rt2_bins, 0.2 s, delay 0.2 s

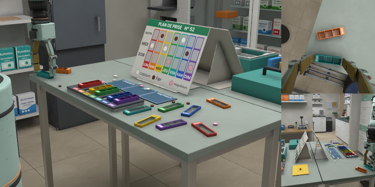R 612 790 34, 0 -1 -100, 19 -98 1, 118. Base. Camera -242 -1112 546, 58 76 -30, 79 -61 -1

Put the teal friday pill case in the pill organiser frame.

0 128 128 128 128 128 128 84 128 128 128
